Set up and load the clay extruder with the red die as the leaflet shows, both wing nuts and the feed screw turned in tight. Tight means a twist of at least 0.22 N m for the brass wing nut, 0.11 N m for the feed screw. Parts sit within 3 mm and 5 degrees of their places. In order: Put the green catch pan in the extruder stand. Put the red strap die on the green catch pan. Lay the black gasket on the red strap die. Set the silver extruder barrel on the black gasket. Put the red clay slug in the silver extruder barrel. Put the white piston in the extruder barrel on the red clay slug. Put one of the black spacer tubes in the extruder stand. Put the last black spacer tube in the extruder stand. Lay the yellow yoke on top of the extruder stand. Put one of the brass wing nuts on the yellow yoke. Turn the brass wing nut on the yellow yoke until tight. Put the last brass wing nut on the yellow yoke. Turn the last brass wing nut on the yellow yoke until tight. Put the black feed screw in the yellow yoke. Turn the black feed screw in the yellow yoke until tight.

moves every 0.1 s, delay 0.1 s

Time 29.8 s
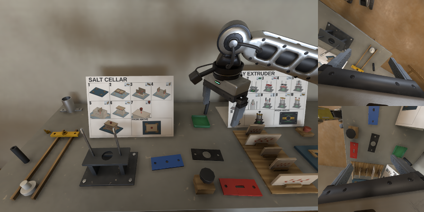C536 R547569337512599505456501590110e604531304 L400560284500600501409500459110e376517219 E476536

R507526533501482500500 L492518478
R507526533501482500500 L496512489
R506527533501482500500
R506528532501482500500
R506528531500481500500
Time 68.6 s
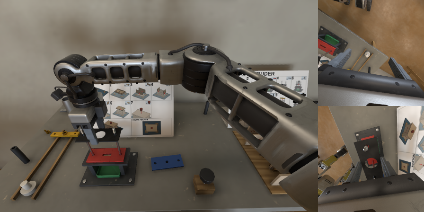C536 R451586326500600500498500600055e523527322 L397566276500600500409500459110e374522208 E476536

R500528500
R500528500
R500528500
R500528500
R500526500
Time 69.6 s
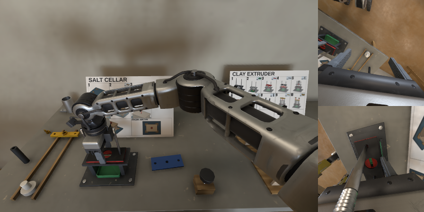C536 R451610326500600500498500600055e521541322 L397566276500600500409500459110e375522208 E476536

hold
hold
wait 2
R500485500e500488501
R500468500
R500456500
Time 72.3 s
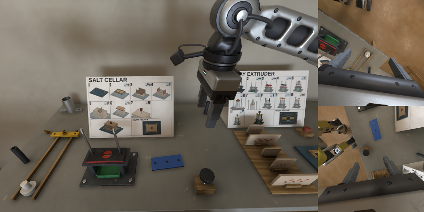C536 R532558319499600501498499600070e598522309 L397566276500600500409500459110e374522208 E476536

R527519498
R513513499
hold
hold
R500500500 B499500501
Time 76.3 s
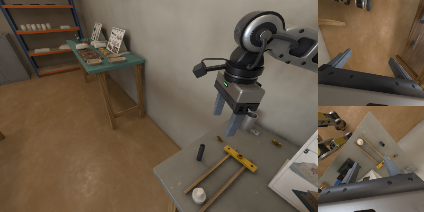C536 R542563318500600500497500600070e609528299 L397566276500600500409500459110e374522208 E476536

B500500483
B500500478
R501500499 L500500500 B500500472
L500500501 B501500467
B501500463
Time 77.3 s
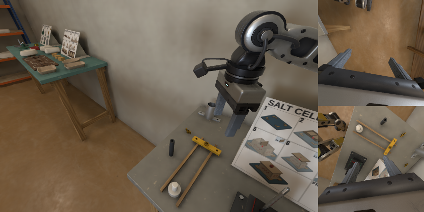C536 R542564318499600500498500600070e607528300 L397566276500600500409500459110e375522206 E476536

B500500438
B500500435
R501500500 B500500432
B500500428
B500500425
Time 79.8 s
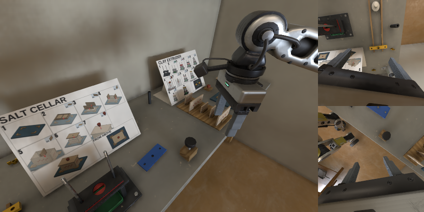C536 R543564318499600500498500600070e607528300 L397566276500600500409500459110e375522205 E476536

B500500441
B500500445
B500500450
R499500500 B500500454
B500500458
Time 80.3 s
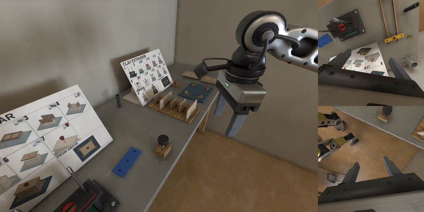C536 R543564318499600500498500600070e608528300 L397566276500600500409500459110e375522206 E476536

B500500462
L500500499 B500500467
B500500472
B500500477
B500500482
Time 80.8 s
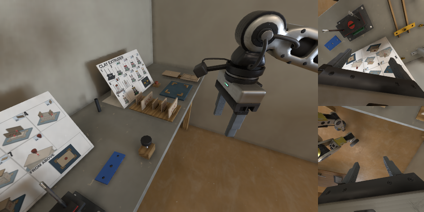C536 R542564318499600500498500600070e608528299 L397566276500600500409500459110e375522207 E476536

R499500500 L499500499 B500500487
B500500492
hold
hold
hold
E510504
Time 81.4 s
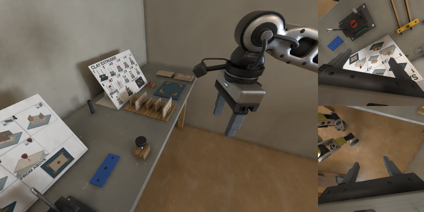C536 R542564318500600500498500600070e609528298 L397566276500600500409500459110e374522208 E476536

E534513
E567525
E598536
E617543
E619544
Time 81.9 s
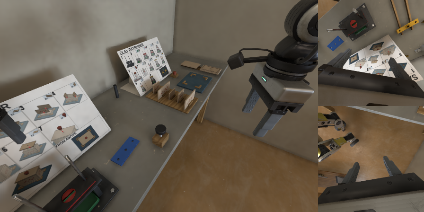C541 R562562306500600500521500598070e622526271 L411564299500600500402500482110e373520239 E490541

E604539
E573527
hold
hold
hold
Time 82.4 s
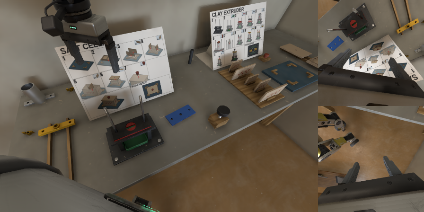C552 R592558269500600500566500575070e627523209 L456561336500600500405500532110e394517302 E519552

hold
hold
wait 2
L487493500500496500500
L472488500501492500495
L462493501502487499500
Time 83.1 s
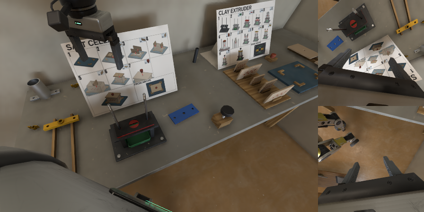C552 R592558267500600500568500574070e627523206 L456559337500600500405500532110e394517302 E520552

L457502503502483500494
L455507505502481500500
L455510506502481500497
L455512507502481500500
L456513508502481501497
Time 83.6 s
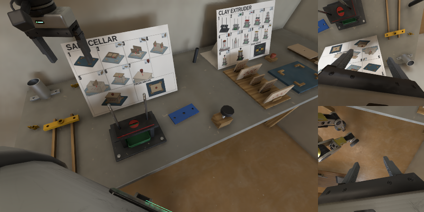C552 R592558267500600500568500574070e627523207 L433560339500600504400500501099e383524288 E520552

L457513509502482501500
L457514510502482501497
L457515512502481501500
L458516512502481501497
L459516513502481501500
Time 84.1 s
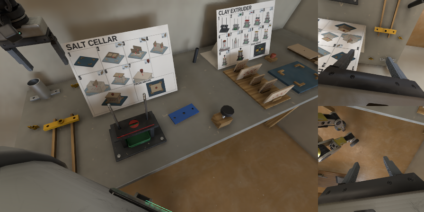C552 R592558267500600500568500574070e627523207 L409568344498600507406500465093e378529277 E520552

L459516514502481501496
L459517515502482502500
L460518515502482502497
L461519516502481502500
L462519517502481502497
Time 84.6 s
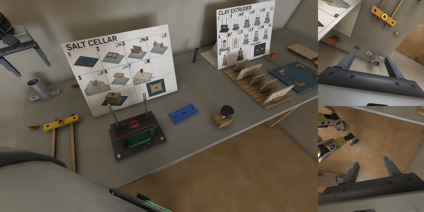C552 R592558267500600500568500574070e627523207 L386577352493599508425500434083e378529276 E520552

L463520518502482502500
L464521519502482502500
L465524520501481502500
Re499500500 L468526519501482502500e516496531
L476527516501486502500
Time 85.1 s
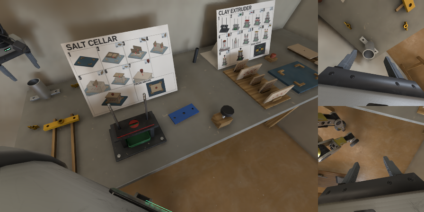C552 R592558267500600500568500574070e627523207 L364589361487599507453500411080e382528287 E520552

L484523513502490502500
L492515507501495501500
hold
L501500501
hold
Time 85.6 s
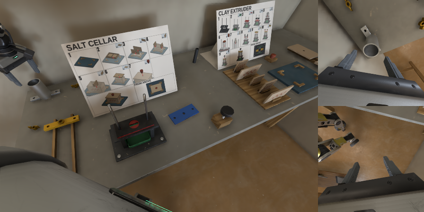C552 R592558267500600500568500574070e627523207 L356600366484598505468500405080e388530297 E520552

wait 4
L501500500
hold
hold
hold
L501509500500499500500
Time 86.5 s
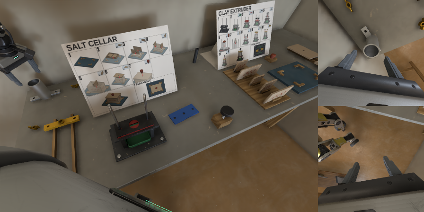C552 R592558267500600500568500574070e627523207 L357600366483598506468500405080e388530297 E520552

L501518500500498500500
L501520500
L500518500
L500518500
L500516499
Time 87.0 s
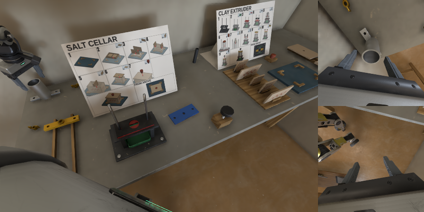C552 R592558267500600500568500574070e627523207 L357608366483598505470500405080e390532299 E520552

L500509500
hold
L500500500
L500500500500500500460
L500500500500500500460
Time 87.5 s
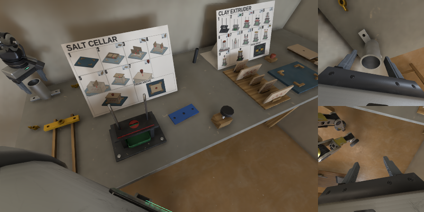C552 R592558267500600500568500574070e627523207 L357612366483598505470500405080e391534300 E520552

L500500500500500500460
L500500500500500500490
L500500500500500500490
L500500500500500500490
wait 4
L504486497
L509471493
L518466485
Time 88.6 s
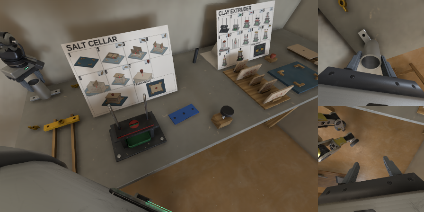C552 R592558267500600500568500574070e627523206 L358610366483598505470500405054e390533298 E520552

L528468479
L534470476500501500500
L536472475
L538473475499501499500e491506475
L540474475e494507480
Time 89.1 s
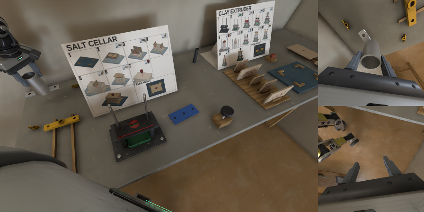C552 R592558267500600500568500574070e627523207 L373593355483598506469500405054e379529280 E520552

L541476476e496505485
L541476477e497503490
L542477477499501500500
L543478477
L543478478500501499500
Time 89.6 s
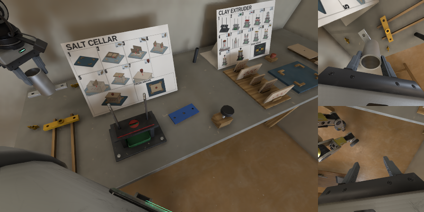C552 R592558267500600500568500574070e627523207 L395578342483598506468500405054e377531272 E520552

L544478479
L545479479499501499500
L545480480
L546480481
L546480482499501500500
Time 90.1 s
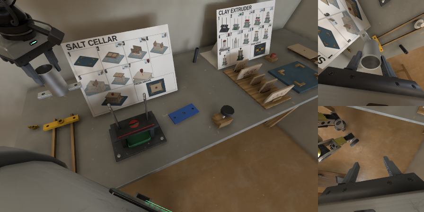C552 R592558267500600500568500574070e627523207 L419566330484598507467501406054e378529277 E520552

L547480482
L548481482499501499500e519478532
L548482483499501499500
L548482484
L550484485499501500500
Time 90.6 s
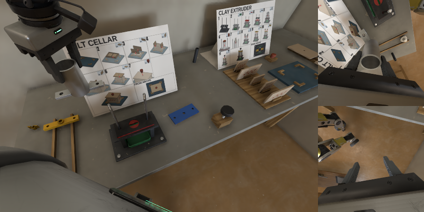C552 R592558267500600500568500574070e627523207 L444556321484598507465501406054e387519294 E520552

L551485486
L551488487499501499500
L550492488e544476525
L539504491e535484518
L525514494
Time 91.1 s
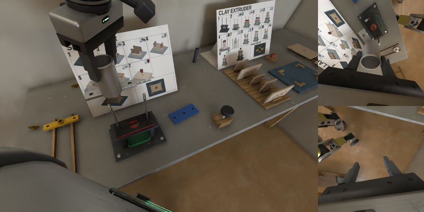C552 R592558267500600500568500574070e627523207 L471549314484598507464501407054e409505311 E520552

L512512497
L504504499499501500500
hold
hold
L501500500
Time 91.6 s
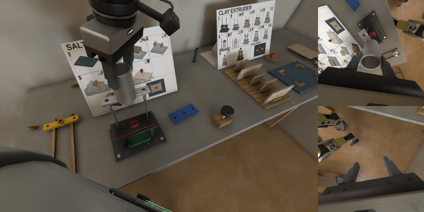C552 R592558267500600500568500574070e627523207 L478553312484598507463500407054e415504315 E520552

hold
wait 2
L500500500
L500502500
L500504500
L500505500
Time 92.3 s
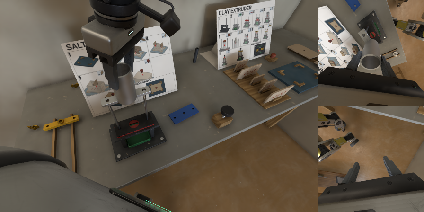C552 R592558267500600500568500574070e627523207 L478554312484598506463500407054e415504315 E520552

L500505500
L500505500
L500505500
L500505500
L500505500
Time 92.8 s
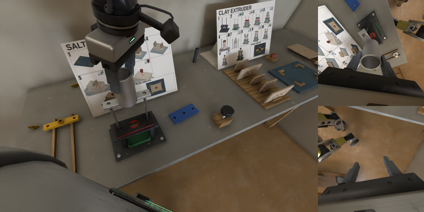C552 R592558267500600500568500574070e627523207 L478557312484598506464500407054e415506315 E520552

L500504500
L500504500
L500505500
L500505500
L500505500
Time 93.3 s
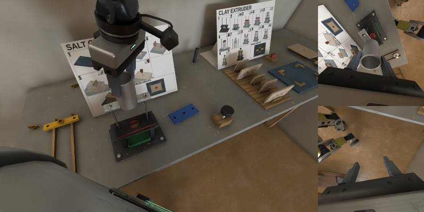C552 R592558267500600500568500574070e627523207 L478560312484598506463500407054e415507316 E520552

L500506500
L500500500
hold
hold
hold
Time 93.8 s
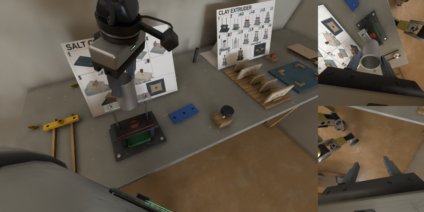C552 R592558267500600500568500574070e627523207 L478560312484598506463500407054e415507316 E520552

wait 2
L501500501
L503501502
L502501502500499500500
L500501503
L498501503501500499500
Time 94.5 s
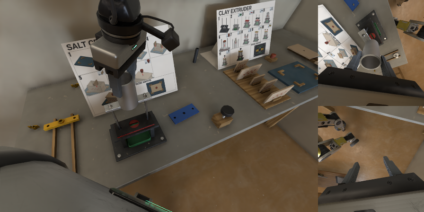C552 R592558267500600500568500574070e627523207 L478560312483598506464499407054e416507316 E520552

L497501501501501500500
L497501500
L498501498501500500500
L500501498501499500500
L502501498
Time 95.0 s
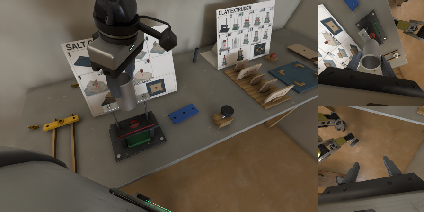C552 R592558267500600500568500574070e627523207 L477560312484599506464500407054e414508316 E520552

L503500499
L503499501500501500500
L503499502
L502499503
L501499502
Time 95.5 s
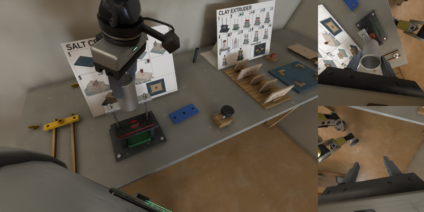C552 R592558267500600500568500574070e627523207 L478560312483598506463499407054e416508317 E520552

L499499501
hold
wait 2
L500500500
L500501500
L500502500
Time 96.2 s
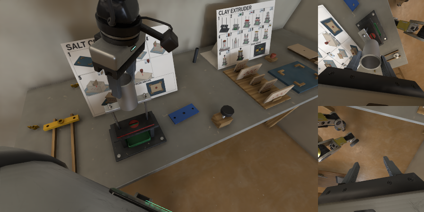C552 R592558267500600500568500574070e627523207 L478560312484598506463500407054e415508316 E520552

L500503500
hold
hold
L500500500
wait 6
L499511500500500500506
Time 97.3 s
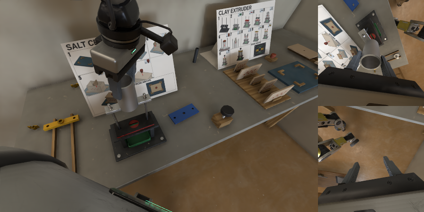C552 R592558267500600500568500574070e627523207 L478561312484598506463500407054e415508316 E520552

L499522500
L500527500
L500527500
L500527500
L500527500e502509503
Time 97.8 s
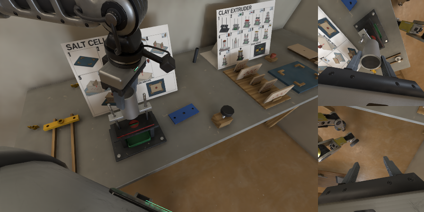C552 R592558267500600500568500574070e627523207 L478573312484598506463500407054e415514318 E520552

L500526500
L500524500
L500518500
L500512500
L500506500
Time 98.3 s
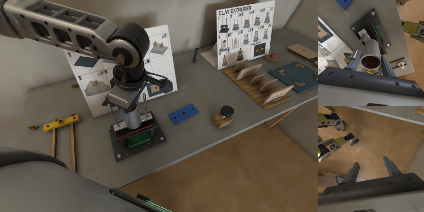C552 R592558267500600500568500574070e627523207 L478586312484598506463500407054e416520319 E520552

L501502500500500500514
L500501500500500500511
L500501500
hold
hold
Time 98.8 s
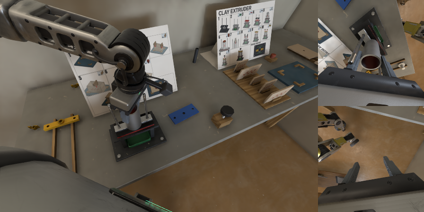C552 R592558267500600500568500574070e627523207 L478588312484598506463500407054e417521320 E520552

hold
hold
hold
L500484500
L500468500
L499457500
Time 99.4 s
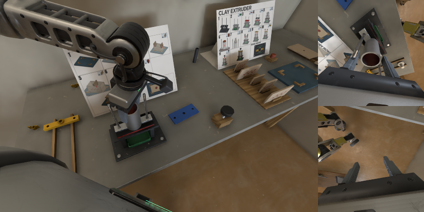C552 R592558267500600500568500574070e627523207 L478586312484598506464500407065e416520319 E520552

L495453500500499500500e492477491
L481461501500498499500
L466473503501496497500
L457486504502492494500
L454494505502489492500
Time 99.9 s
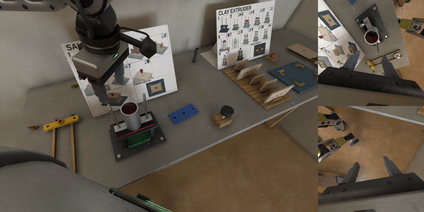C552 R592558267500600500568500574070e627523207 L467564313488599507468503405065e405512311 E520552

L454499507502488492500
L455502509502488492497
L455504511502488491500
L454505512502488491500
L455506514503488491500e485526450
